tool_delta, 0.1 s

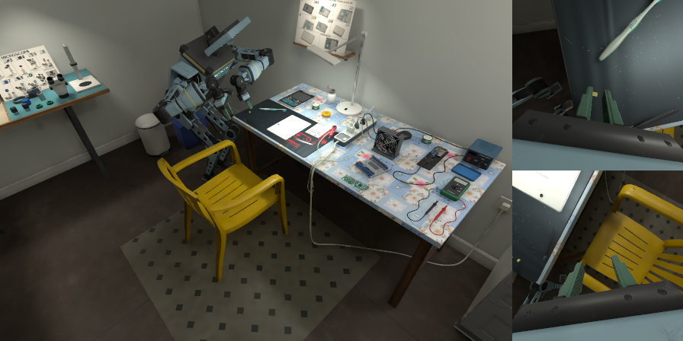R -204 859 1450, 35 94 -4, -12 0 -99, 50. L -102 985 1764, 32 94 11, 31 1 -95, 19. Base. Camera 1035, -4 66 75, 100 6 0

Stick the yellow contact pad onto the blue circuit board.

R500500500 L494499513501501499500 B500500500
